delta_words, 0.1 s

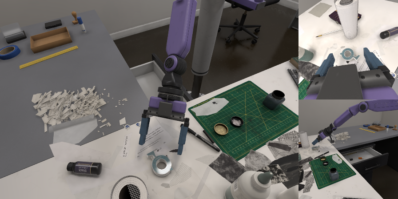R -1 423 207, -23 62 -75, -95 0 30, 94. Camera 691, -6 75 66, 100 8 0

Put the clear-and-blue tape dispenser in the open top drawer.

R left 1 down 16 near 6 tipaway 0
